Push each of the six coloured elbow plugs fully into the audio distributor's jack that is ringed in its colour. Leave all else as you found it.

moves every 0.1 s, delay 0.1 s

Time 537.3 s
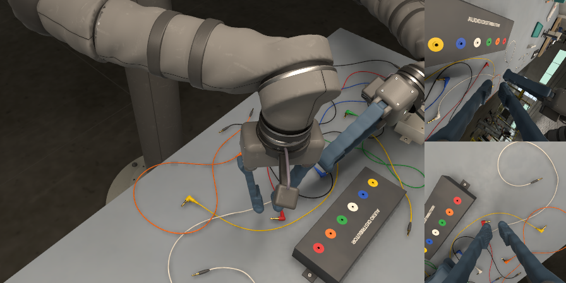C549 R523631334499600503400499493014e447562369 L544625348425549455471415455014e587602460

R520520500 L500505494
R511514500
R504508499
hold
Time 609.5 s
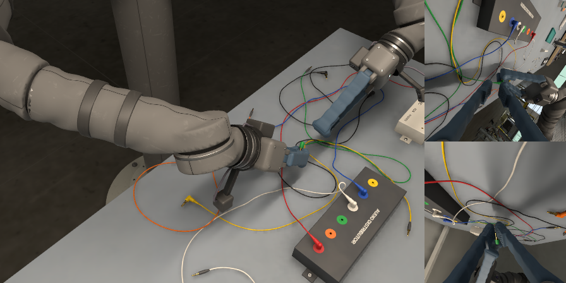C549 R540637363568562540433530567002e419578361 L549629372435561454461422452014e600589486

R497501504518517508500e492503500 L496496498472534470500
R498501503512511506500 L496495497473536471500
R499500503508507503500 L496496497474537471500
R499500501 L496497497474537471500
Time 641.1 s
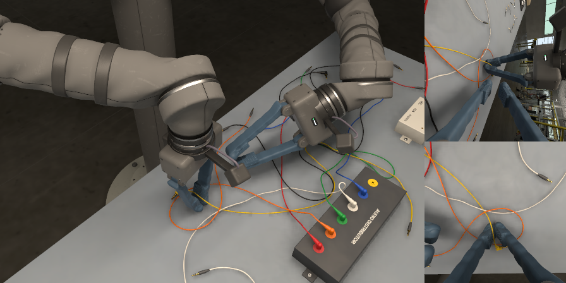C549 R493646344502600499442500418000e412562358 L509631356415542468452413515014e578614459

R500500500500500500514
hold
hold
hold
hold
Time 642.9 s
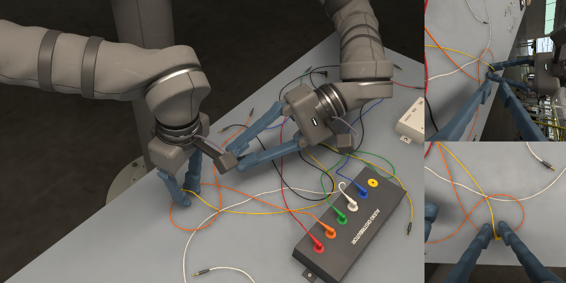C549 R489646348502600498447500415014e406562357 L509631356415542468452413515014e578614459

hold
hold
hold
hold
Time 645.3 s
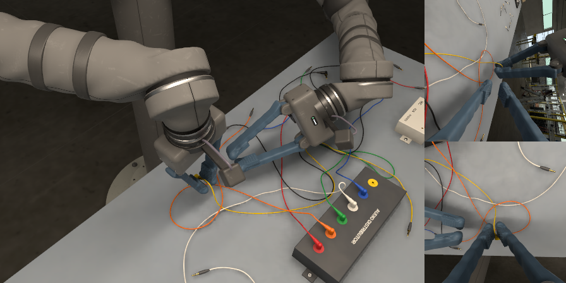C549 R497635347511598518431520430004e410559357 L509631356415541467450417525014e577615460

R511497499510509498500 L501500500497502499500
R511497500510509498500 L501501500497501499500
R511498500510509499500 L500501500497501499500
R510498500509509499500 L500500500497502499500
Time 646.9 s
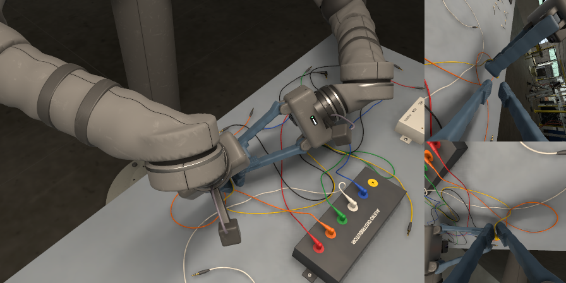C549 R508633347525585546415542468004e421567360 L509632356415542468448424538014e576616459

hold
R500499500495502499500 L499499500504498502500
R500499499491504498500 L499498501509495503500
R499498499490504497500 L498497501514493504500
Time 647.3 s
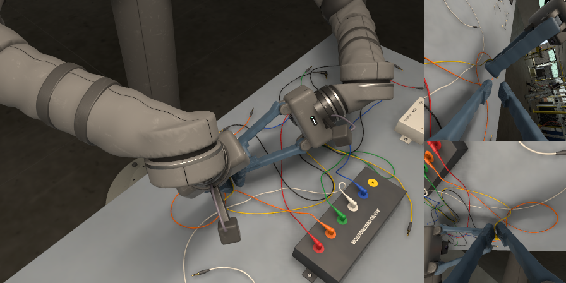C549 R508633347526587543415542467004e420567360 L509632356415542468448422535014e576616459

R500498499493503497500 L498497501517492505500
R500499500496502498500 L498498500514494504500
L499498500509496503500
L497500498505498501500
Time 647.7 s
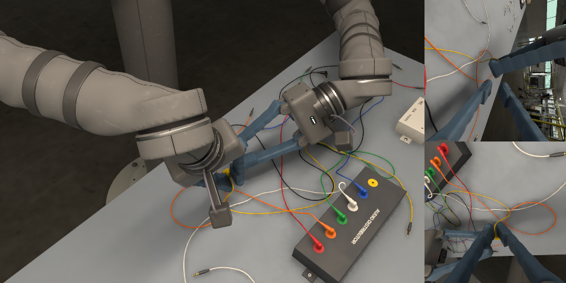C549 R509632347530589534415541467004e413566358 L508631356416543468450415516014e578613459

L494502495
L491504491
L490504490
L492503492
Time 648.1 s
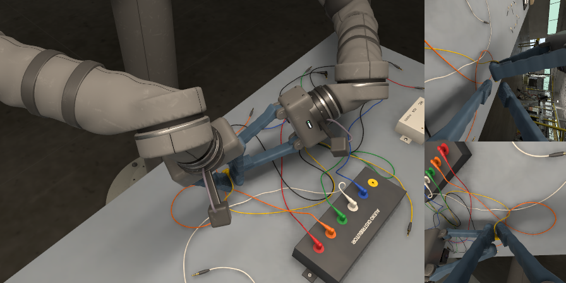C549 R508632347530589534415541467004e413566358 L506632354416544469451414512014e577613457

L495502494
L498502497
hold
hold
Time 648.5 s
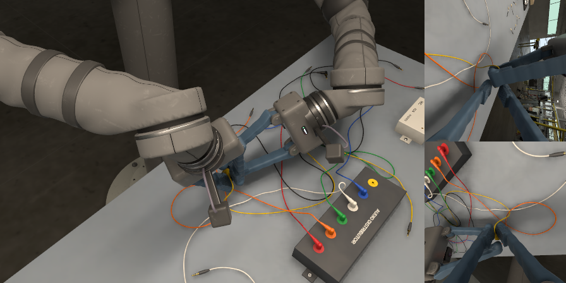C549 R508632347530589534415541467004e413566358 L504632352416544469451414513014e575613454

hold
L500500500500500500486
hold
hold
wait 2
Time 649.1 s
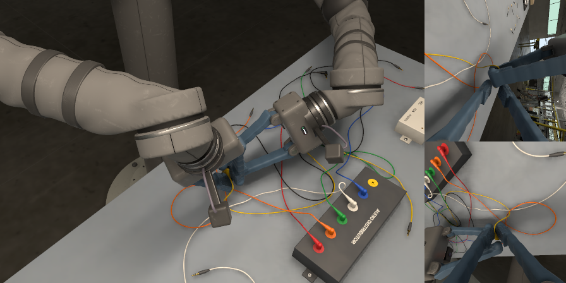C549 R508632347530589534415541467004e413566358 L504632352416544469451414513008e575614454

hold
R500500500500500500510
R500500500500500500504
hold
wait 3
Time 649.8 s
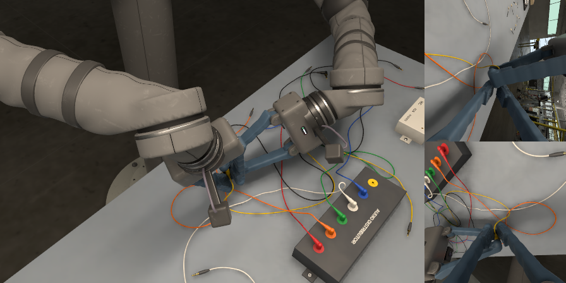C549 R508632347530589534415541467010e413566358 L504632352416544469451414513006e575613454

R500498498
R499496495
R498493492
R496491490
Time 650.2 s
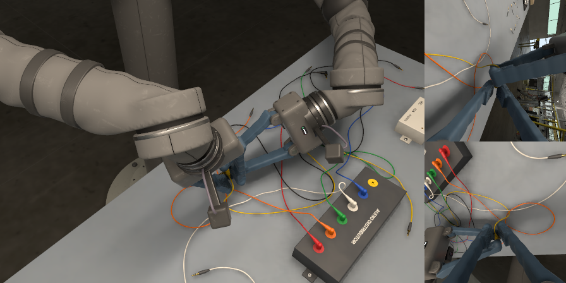C549 R508632346530589534415542467010e413565358 L504632352416544469451414513006e575613454

R490491487500500500504
R480492484
R471494483
R465497484
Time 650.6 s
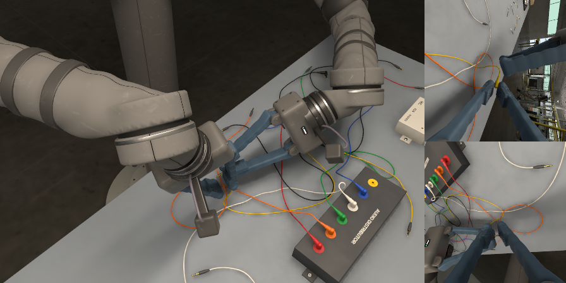C549 R505629341530589534415542467010e411564358 L504632352416544469451414513006e575613454

R465500486
R469502489
R477503493
R485502496
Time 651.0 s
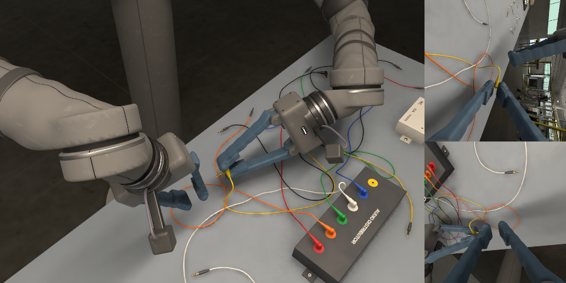C549 R491628336531589534415542467014e402564357 L504632352416544469451414513006e575614454

R492501498
hold
hold
hold
R497499500 L504497500496502496500
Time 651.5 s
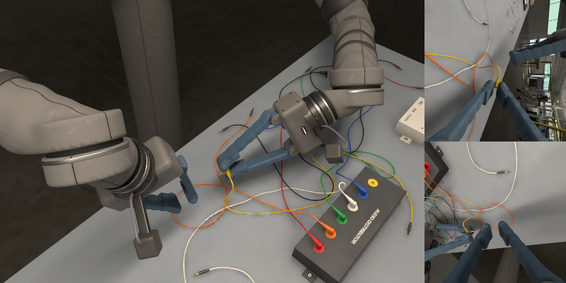C549 R488629335530589534415542467014e398564358 L504632352416544469451414513006e575613454

R494498500 L508495500492505491500
R490494499 L516493500487510484500
R488491500 L523494500483515477500
R486487499 L530494499479520471500
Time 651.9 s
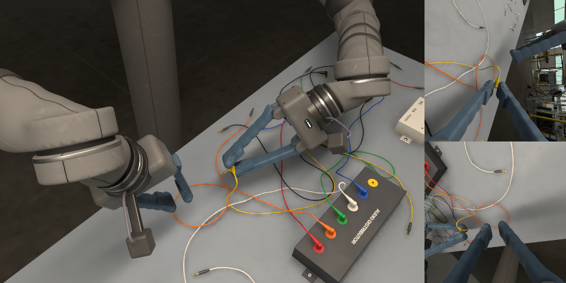C549 R486627335530589534415542467014e397564358 L508631352420551470441423526006e577611453

R485485500 L534495498477525468500
R485484500 L537495498477529466500
R484484500 L539496498479531466500
R484483499 L539496498481533467500
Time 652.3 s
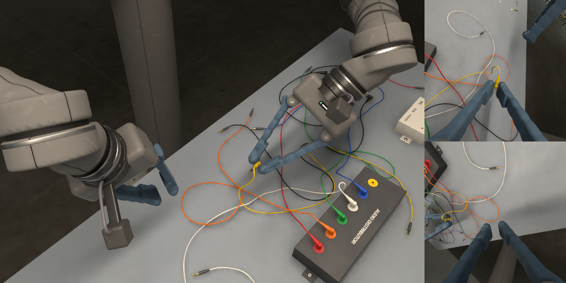C549 R481622335530589534415542467014e391561358 L520629352436572475433463565006e581602448

R484483499 L540496497484535468500
R484484500 L540496497487537468500
R484485500 L541496497490538469500
R483487500 L542497497492539470500
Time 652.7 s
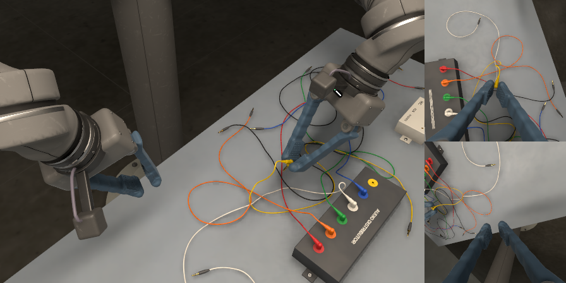C549 R475616335531589534415542467014e386558359 L535627351459590482463501593006e582593441

R484491500 L543497497495540472500
R487498499 L546498497498540473500
R492504500 L548500496501538475500e492488485
R496507500 L550504497502531480500e494495490
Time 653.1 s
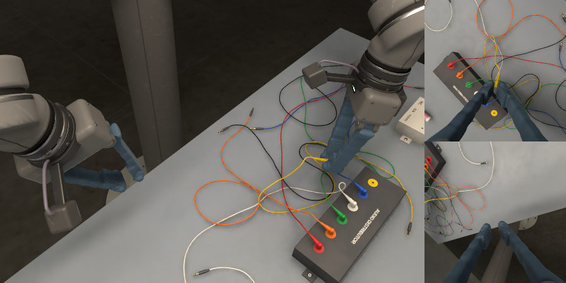C549 R469613334531589534415542467014e381556360 L551626350486599491515512598006e581585435

R499506500 L550507498502523485500
L544512499501513491500
R500501500 L534515499
L520515499
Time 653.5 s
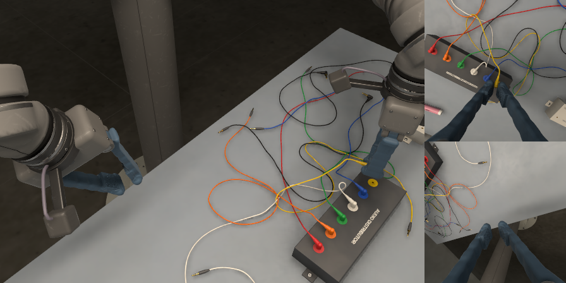C549 R469615334530589534415542467014e380557360 L568629349501600495542504591006e579584433

L509511500500500500500
L502508500
L501506500
L500506500
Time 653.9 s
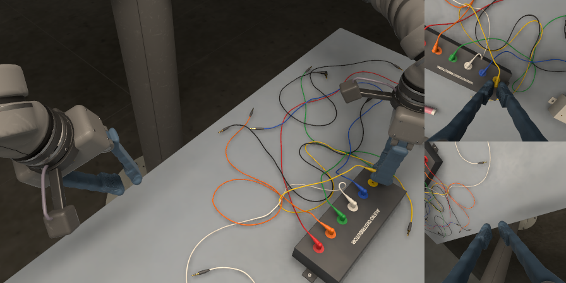C549 R469615334530589534415542467014e380557360 L572633349501600495543504590006e579586433

L500505500
L499505500
L500504500
hold
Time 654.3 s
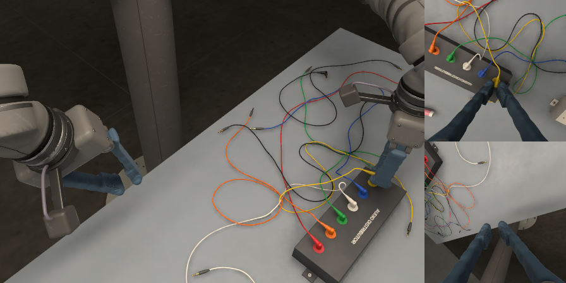C549 R469615334530589534415542467014e380557360 L572635349501600495543504590006e579587434

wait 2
L499504500
L499506500
L499508500
L499510500
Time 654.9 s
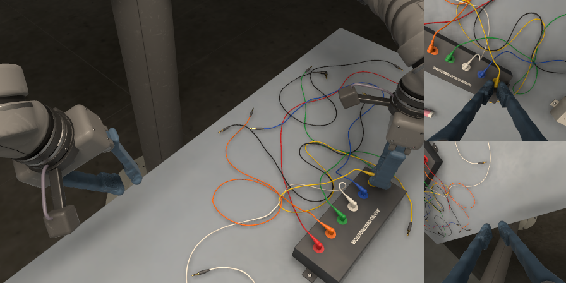C549 R469615334530589534415542467014e380557360 L572636349501600495543504590006e579587434

L499509501500500500500
L499510501
L499511501
L499512501
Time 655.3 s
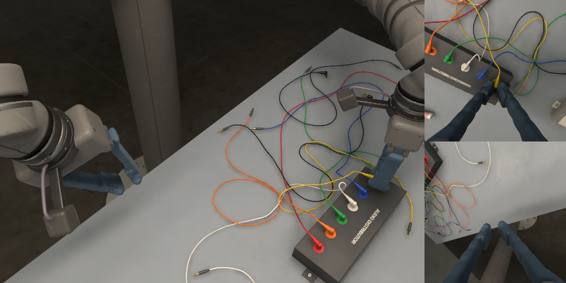C549 R469615335530589534415542467014e380557360 L572637349501600495543504590006e579588434

hold
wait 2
L499504501
L500501500500500500510
L500500500500500500508
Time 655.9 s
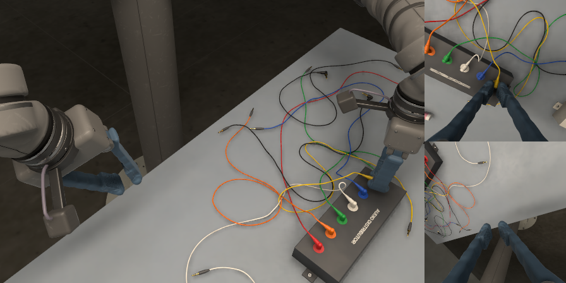C549 R469615334530589534415542467014e380557360 L572638349501600495543504590006e578588434

hold
L500500501
L500499501
L500493501
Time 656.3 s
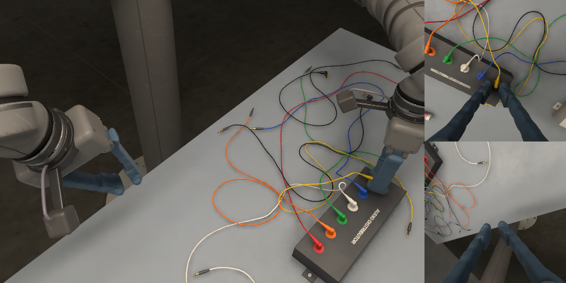C549 R469615334530589534415542467014e380557360 L572638349501600495543504590014e579588434

L499484502
L496471504
L491461508
L487454512
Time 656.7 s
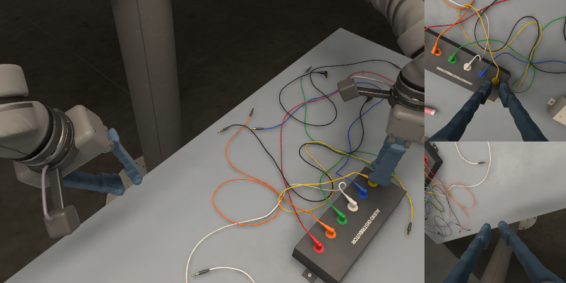C549 R469615334530589534415542467014e380557360 L571631350501600494543505590014e580586434

L484453516
L483459516
L485468515501500500536
L489480511
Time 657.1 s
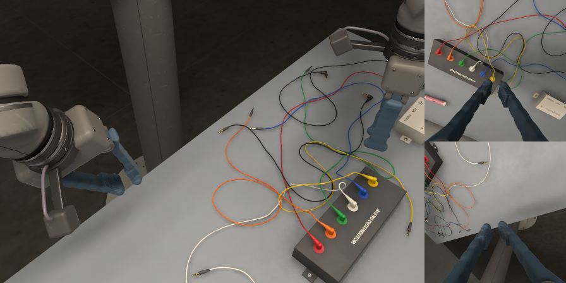C549 R469615334530589534415542467014e380557360 L565615355502600494543505590014e585576436

L493488507
L497494503501500501500
hold
hold
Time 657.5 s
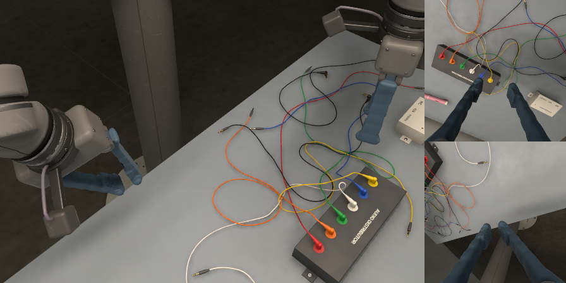C549 R469615334530589534415542467014e380557360 L563611358502600495543504590050e587572437

hold
hold
hold
hold
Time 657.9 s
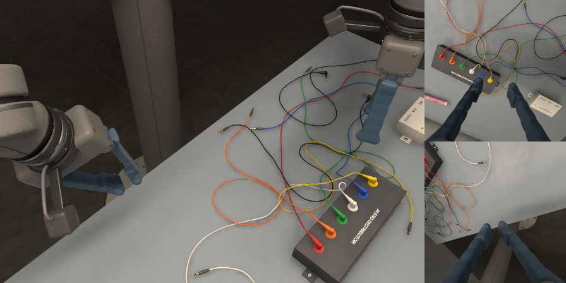C549 R469615334530589534415542467014e380557360 L563611358501600495543504590050e587572437

hold
hold
hold
hold
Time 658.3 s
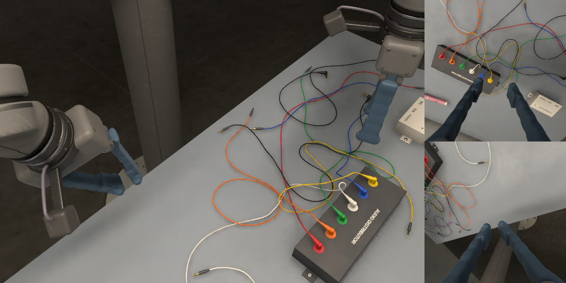C549 R469615334530589534415542467014e380557360 L563611358501600495543504590050e587572437

done
